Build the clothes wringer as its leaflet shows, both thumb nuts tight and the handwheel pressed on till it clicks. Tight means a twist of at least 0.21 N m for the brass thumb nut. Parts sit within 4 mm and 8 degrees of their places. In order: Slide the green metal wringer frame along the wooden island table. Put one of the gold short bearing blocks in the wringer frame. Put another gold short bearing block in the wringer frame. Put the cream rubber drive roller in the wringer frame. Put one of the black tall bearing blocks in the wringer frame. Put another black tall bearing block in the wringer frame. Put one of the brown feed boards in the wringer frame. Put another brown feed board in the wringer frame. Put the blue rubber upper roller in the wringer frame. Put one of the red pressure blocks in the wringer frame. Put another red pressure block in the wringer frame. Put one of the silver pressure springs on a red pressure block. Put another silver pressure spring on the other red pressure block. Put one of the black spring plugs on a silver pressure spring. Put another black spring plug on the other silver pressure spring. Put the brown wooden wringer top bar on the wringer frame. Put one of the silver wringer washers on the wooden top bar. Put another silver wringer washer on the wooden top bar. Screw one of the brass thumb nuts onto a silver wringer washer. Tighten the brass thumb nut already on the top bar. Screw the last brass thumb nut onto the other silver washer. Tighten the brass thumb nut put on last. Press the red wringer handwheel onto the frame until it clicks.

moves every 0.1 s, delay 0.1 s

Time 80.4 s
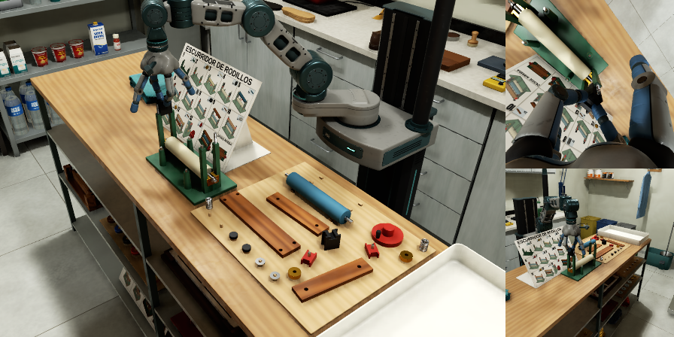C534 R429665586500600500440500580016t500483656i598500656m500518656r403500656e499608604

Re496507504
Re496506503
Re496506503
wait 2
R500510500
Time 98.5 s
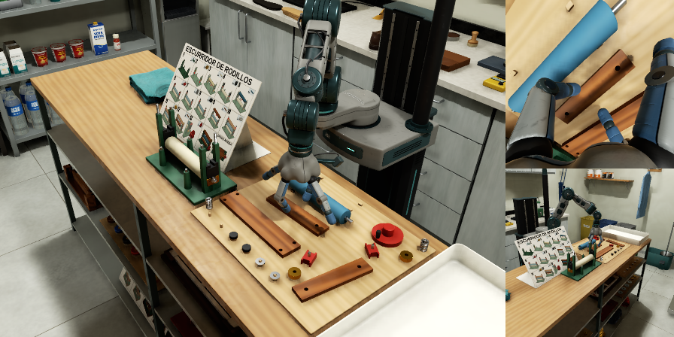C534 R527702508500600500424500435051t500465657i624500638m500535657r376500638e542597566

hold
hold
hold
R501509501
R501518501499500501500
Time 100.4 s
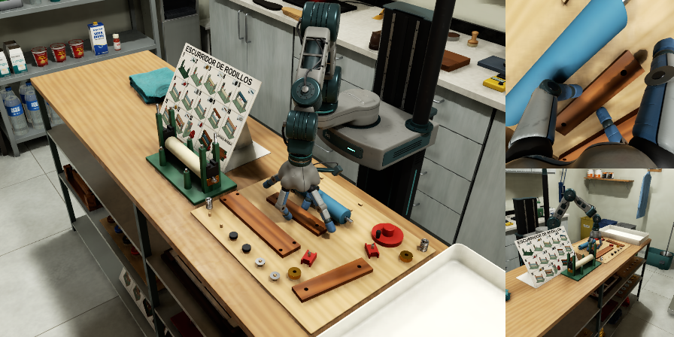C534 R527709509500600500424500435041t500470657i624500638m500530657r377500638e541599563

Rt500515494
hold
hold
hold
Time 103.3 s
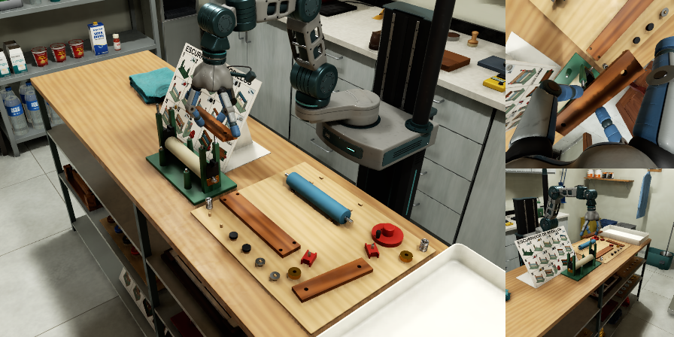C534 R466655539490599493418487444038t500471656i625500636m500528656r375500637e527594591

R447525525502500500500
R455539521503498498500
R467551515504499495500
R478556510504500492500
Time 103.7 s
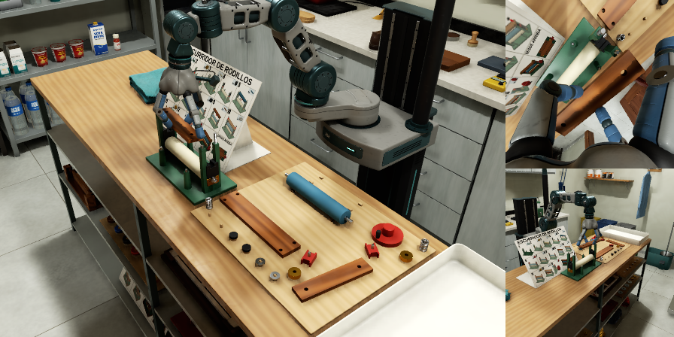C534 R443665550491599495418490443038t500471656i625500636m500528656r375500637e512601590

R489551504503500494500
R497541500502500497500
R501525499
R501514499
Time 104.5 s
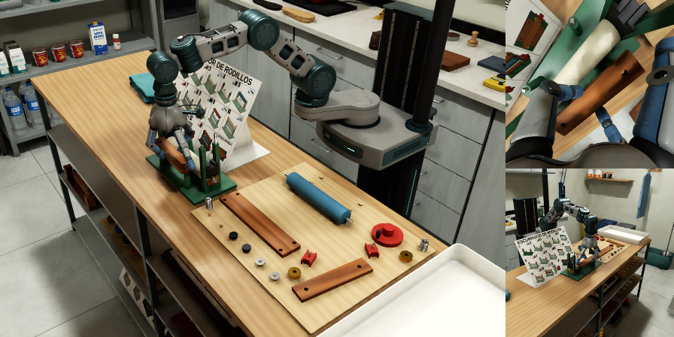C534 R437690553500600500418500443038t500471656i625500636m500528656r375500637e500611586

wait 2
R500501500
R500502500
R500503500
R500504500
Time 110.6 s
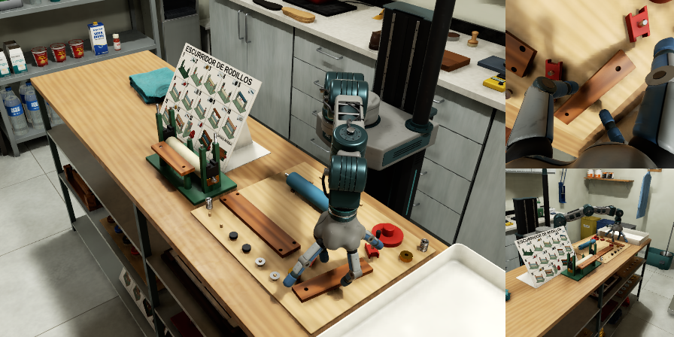C534 R544703448500600500547500412060t500461657i624500637m500539658r376500638e555632520

R500500500
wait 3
R500509501
R500518502500499499500
R500519501
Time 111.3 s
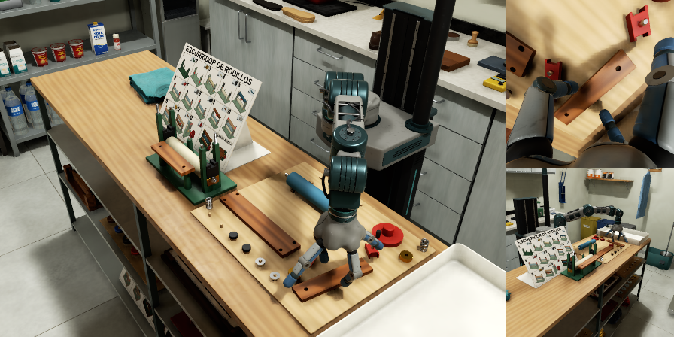C534 R544704448500600500547500412060t500461657i624500637m500539658r376500638e555632520

R500514500500500500500
R501507500
R500504501
hold
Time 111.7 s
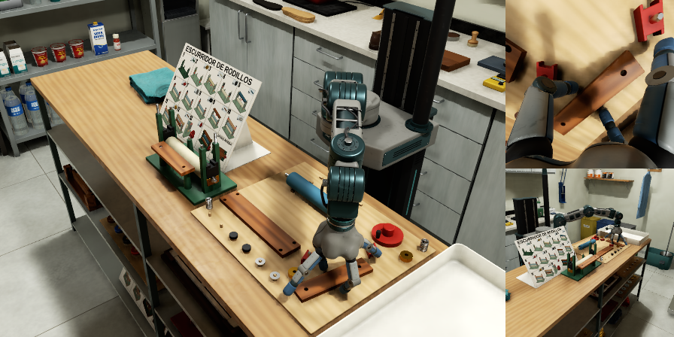C534 R544709449500600500548500412059t500461657i624500637m500538658r376500638e554634519

hold
Rt500511500m500488500
hold
Rt500508500m500492500
Rt500506497i498500502m500487495r501500501
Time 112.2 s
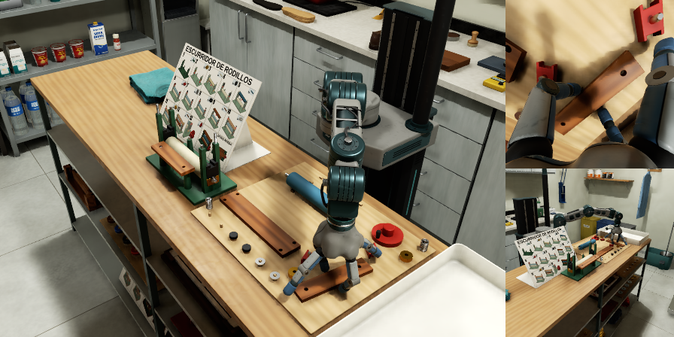C534 R545709449500600499548499412046t500468657i624500637m500533658r376500638e554634520

Rt500514494i496500504m500476489r503500503
Rt500519491i493500506m500469484r506500505
Ri493500506m500471486r507500505
Rt500517494i504500496r496500496
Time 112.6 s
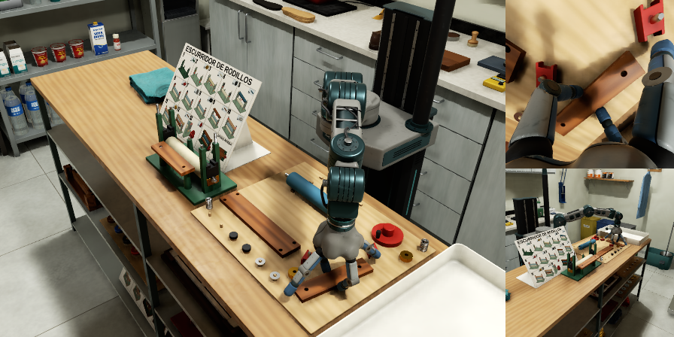C534 R545710449500600499548499412038t500471656i621500641m500528656r379500640e554634520

Ri505500495
hold
Ri504500497
Rt500514495
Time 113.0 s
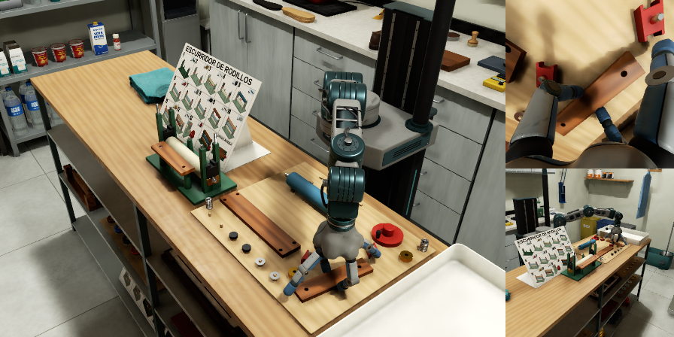C534 R545710449500600500548500412038t500472656i623500639m500529656r376500637e554634520

hold
hold
hold
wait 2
R499489501
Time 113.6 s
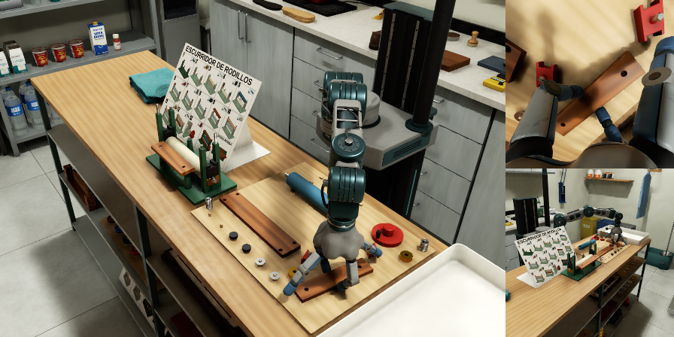C534 R545709449500600500548500412038t500472657i626500636m500528656r376500637e554634519

R497474504500501500500
R489461515500504500500
R479458529500507500500
R470463541500510499500
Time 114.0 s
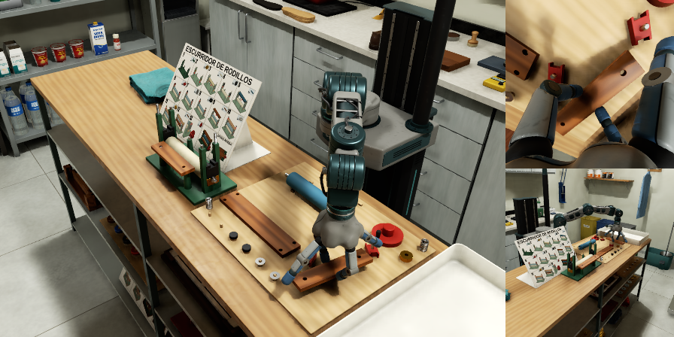C534 R543700451500600500546500411038t500470658i626500636m500527656r376500637e553628522

R466469548500513499500
R465472551501515500500
R465473551501516500500
R464473551501516499500
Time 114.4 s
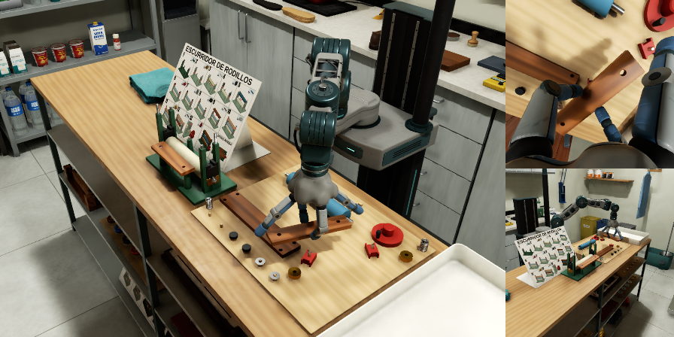C534 R529686470500600499529499404038t500470658i626500636m500527656r376500637e544611540

R464473551501516499500e482479544
R464473551501517500500e484482543
R464473551501517500500e487484542
R464474551501517500500
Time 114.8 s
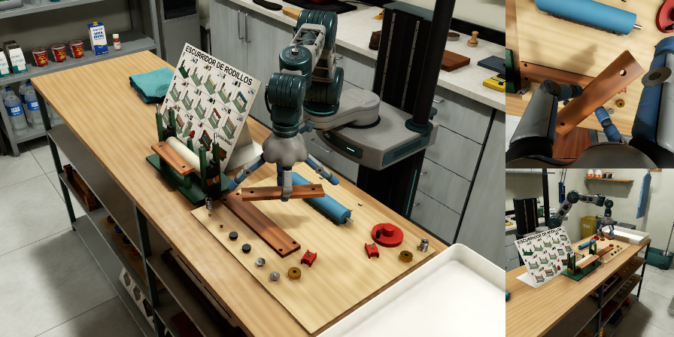C534 R514675491500600499505499400038t500470658i626500636m500527656r376500637e537601559

R464474551500517500500
R464474552498517501500
R464474552497518503500
R465474551496518504500
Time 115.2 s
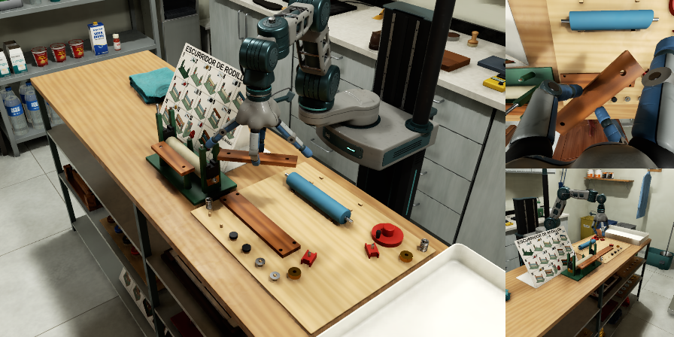C534 R498664513499600498480497402038t500470658i626500636m500527656r376500637e534595578

R466476550496518504500
R464478552497518504500
R463481553497518504500
R463486552498518502500
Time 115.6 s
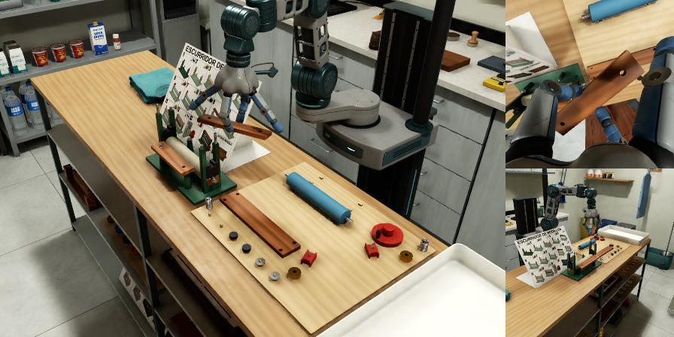C534 R483654535492599492455489411038t500470658i626500636m500527656r376500637e535591594

R463492553500518500500
R463504552501517499500
R466518548502516497500
R473537536504512493500
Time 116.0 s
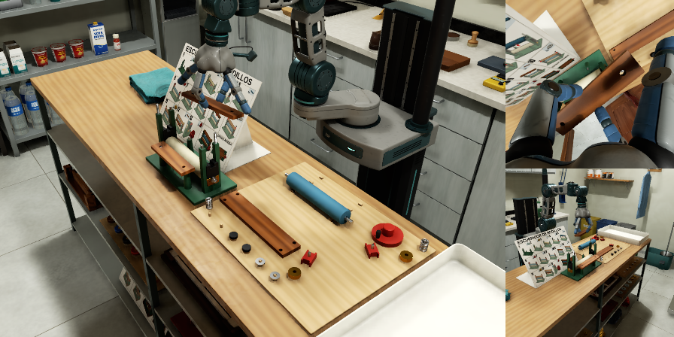C534 R467651557489599494434488426038t500470658i626500636m500527656r376500637e533591603

R482554523504508491500
R490562511503504493500
R496560505502502496500
R500550502
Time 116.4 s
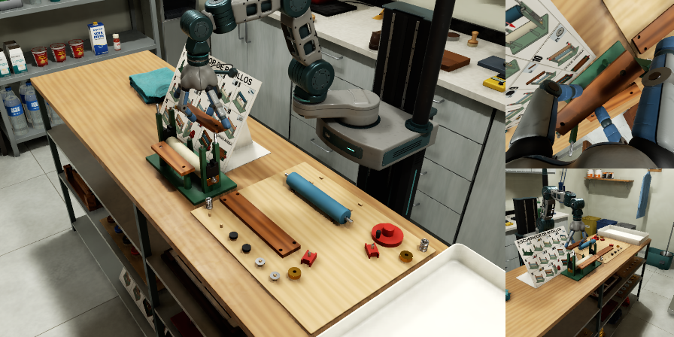C534 R459671568499600499424499435038t500470658i626500636m500527656r376500637e522594603

R501539500
R501525499
R501513499
R500506499
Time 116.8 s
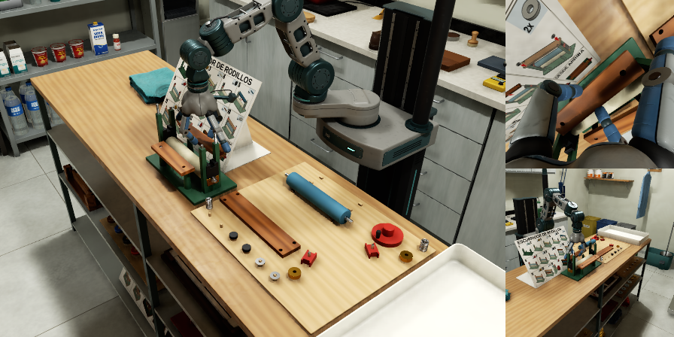C534 R459689569501600500423501436038t500470658i626500636m500527656r376500637e517596600

hold
hold
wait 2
R500501500
R500502498500500501500
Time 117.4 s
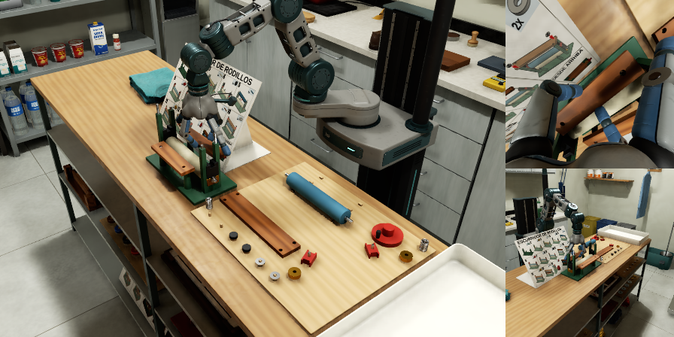C534 R458690569500600500424500436038t500470658i626500636m500527656r376500637e517597600

R500503498
R500504498
R500505500
R500504500
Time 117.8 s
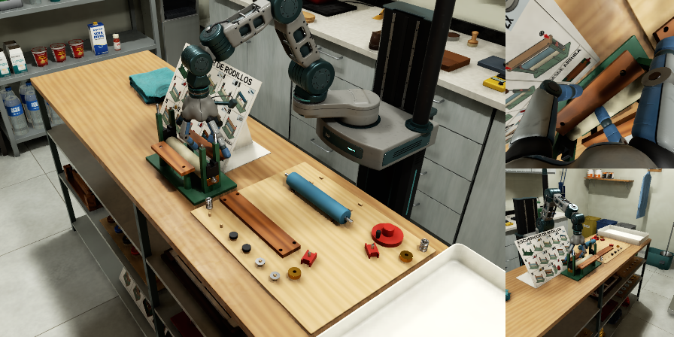C534 R458692568500600500424500436038t500470658i626500636m500527656r376500637e516597600

R500503500
R500503500
R500503500
R500500500
hold
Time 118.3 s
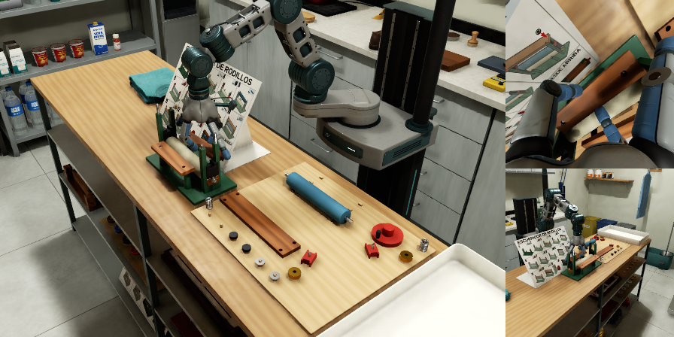C534 R458693568499600500424500436038t500470658i626500636m500526656r376500637e516597599

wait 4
Rt500509497i502500498m500485494
Rt500501500i500500499m500499500r499500500
Rt500498500i500500501m500502500r501500500
Rt500496500m500504500r501500500
Rt500492500m500509500r501500500
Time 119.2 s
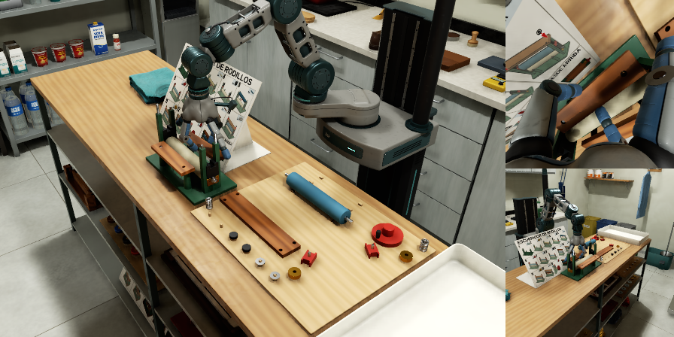C534 R458693568500600500424500436041t500468658i626500636m500528657r375500637e516597599

Rt500492499i499500501m500510500r499500500
Rt500496499i499500501
Ri499500501m500504501
R500494500i499500501m500503501
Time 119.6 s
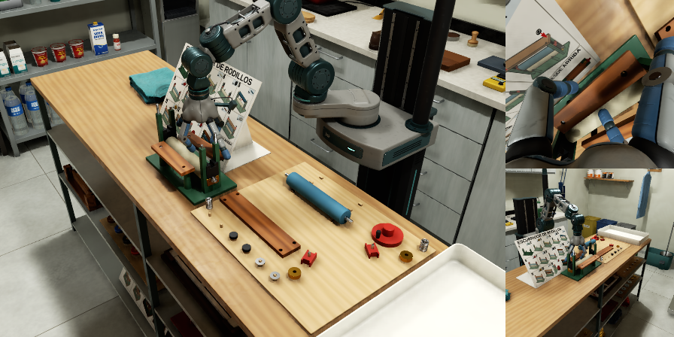C534 R458693568500600500424500436057t500460657i625500637m500536656r376500638e516597599

R500483500m500504501
R500470499m500502501
R501459499
R507455496m500499500
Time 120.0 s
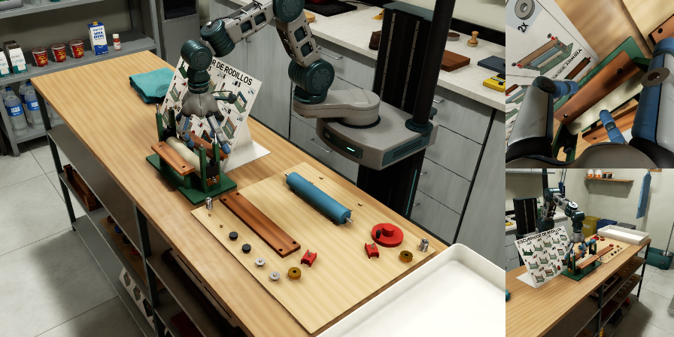C534 R458686568499600500424500436060t500460657i624500638m500540657r376500638e518596600

R520455489m500499500
R535465480500501500500
R547484472500502500500
R554501469500504499500
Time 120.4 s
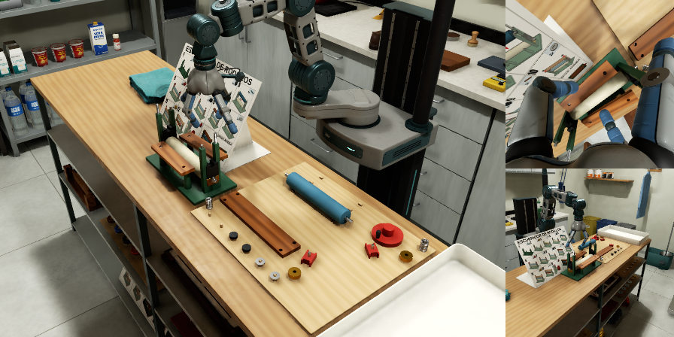C534 R466668564499600500423499436060t500460657i624500638m500539658r376500638e528592602

R555511469500504499500
R555515469500503499500
R555517469500503499500
R554517469500503499500
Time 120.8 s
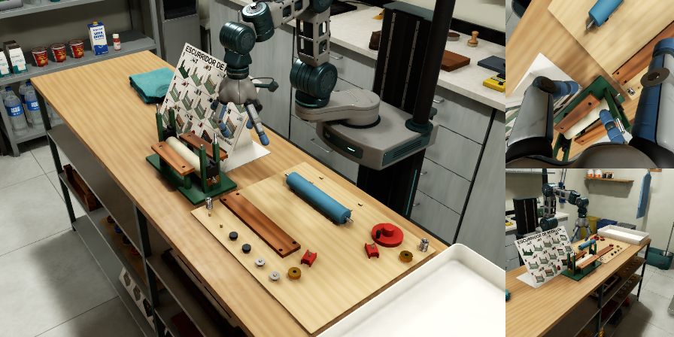C534 R490671551499600500420499440060t500460657i624500638m500539658r376500638e540590601

R554517470
R554518470500501499500
R553518469e508500487
R553518469
